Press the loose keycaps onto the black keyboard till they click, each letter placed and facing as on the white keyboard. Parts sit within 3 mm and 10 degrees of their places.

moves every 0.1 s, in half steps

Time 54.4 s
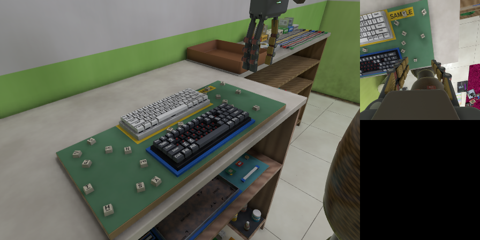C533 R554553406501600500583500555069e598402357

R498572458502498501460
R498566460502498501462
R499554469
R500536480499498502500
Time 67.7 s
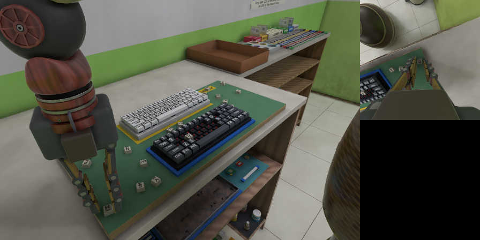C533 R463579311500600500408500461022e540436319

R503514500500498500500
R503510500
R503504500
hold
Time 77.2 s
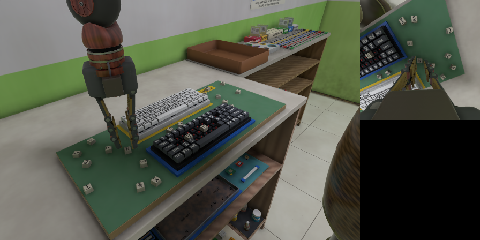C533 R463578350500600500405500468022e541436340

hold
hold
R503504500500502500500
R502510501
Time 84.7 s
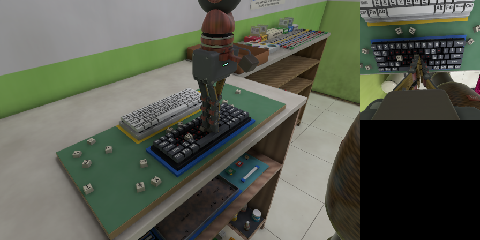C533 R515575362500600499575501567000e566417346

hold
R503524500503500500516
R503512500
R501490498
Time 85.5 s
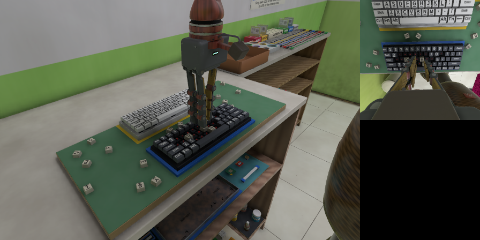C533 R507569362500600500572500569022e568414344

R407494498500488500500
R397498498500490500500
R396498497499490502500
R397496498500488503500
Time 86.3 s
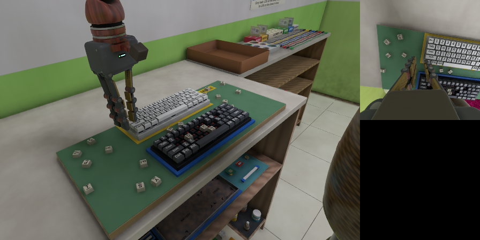C533 R461569361501600500559499580022e544432344

R398498497500488503500
R408502497500490503500
R420508498500490503500
R446522501500492503500
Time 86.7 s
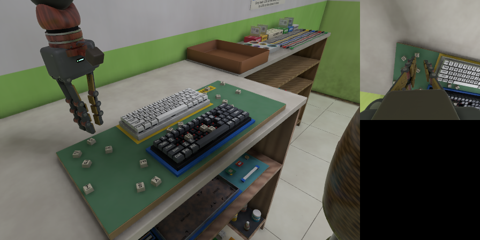C533 R441572360501600500553499585022e532446344

R472534501
R490530500
R500516500
R504504498
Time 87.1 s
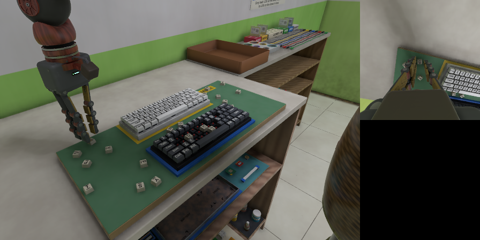C533 R438578361500600500552499585022e528453345

hold
hold
R504498501
hold
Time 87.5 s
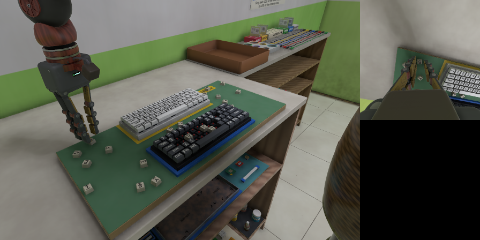C533 R438578361500600500552500585022e528453345

R503496500
R504498498
R505506497500502500500
R505510497
R504512498500502500500
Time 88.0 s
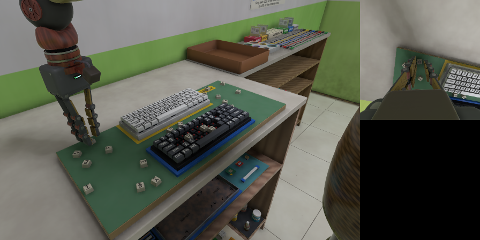C533 R438579360500600500553500585022e528454345

R503508500
hold
hold
hold
hold
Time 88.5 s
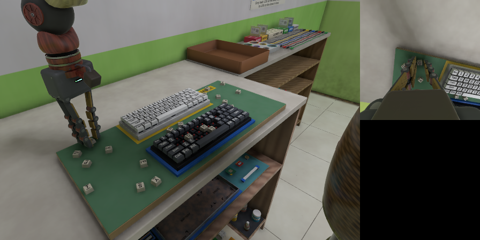C533 R438581360500600500553500585022e527455345

R503496500500500500491
hold
hold
hold
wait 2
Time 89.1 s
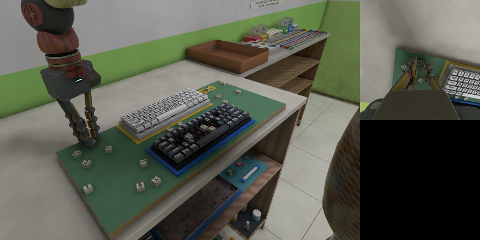C533 R438581360500600500553500585014e527455345

hold
hold
R508486499
R518474496499502502500
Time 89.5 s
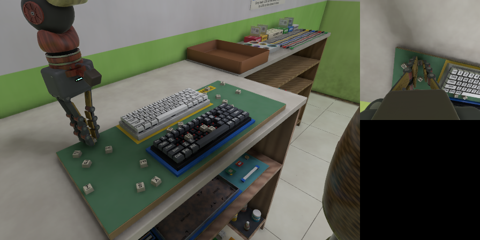C533 R439580360500600500554500584014e528454345

R539454495499506502500
R563440494500508500500
R584448490500510500500
R601468488501512498500
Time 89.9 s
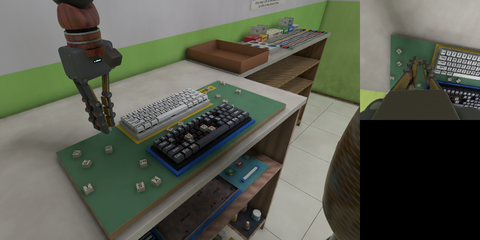C533 R454570358499600500559500581014e537439344

R607486487500512497500
R605492489498512499500
R605498489498512499500
R607496487500512497500
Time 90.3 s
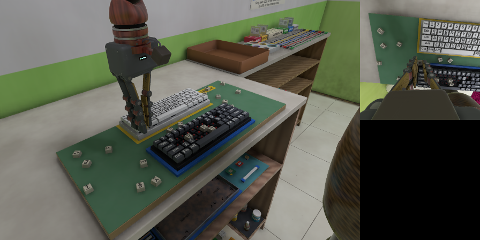C533 R477569356499600500566501575014e550426342

R607496487501512498500
R605496489501512498500
R598498488500510497500
R584498490500510497500
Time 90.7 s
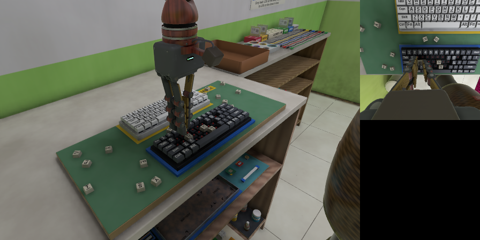C533 R499569353499600500572500569014e562418340

R556506493498508499500
R534512496498504499500
R516514500
R506512499
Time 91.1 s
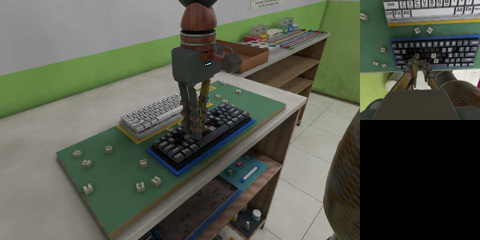C533 R505572353500600500574500567014e565417340

R503510500
R503508500
R503504500
R503502500
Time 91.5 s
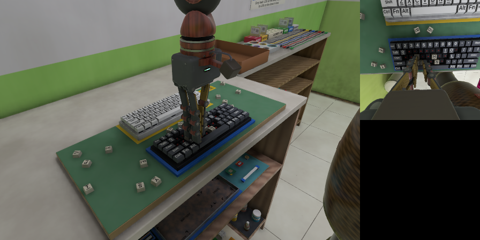C533 R505575353500600500574500567014e563418341

hold
hold
R503498500502500501503
hold
hold
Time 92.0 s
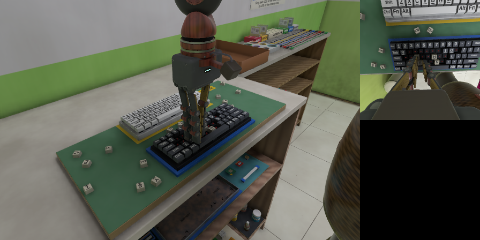C533 R505575353500600500574500567014e563418341

hold
hold
hold
hold
hold
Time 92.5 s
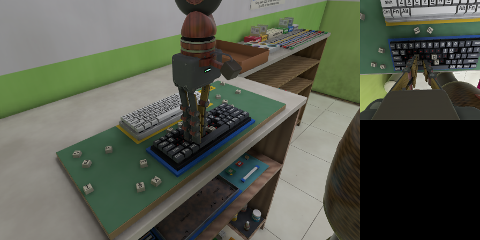C533 R505575353500600500574500567017e563418341

R502494497500500500483
R502492497
R503492500
R504496501
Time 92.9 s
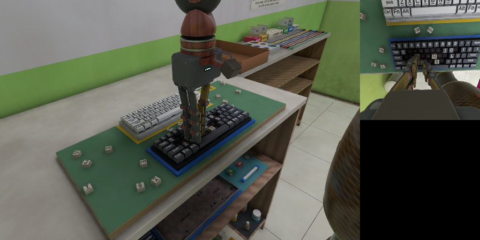C533 R505574353500600500574500567013e564418340

Re482502504
hold
hold
hold
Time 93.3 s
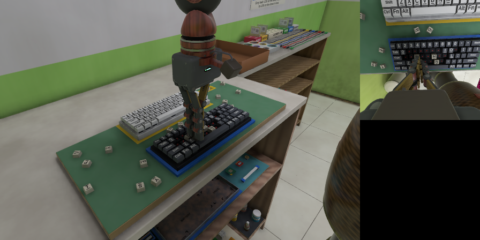C533 R505574353500600500574500567000e563417341

hold
hold
R503508500
R503518500
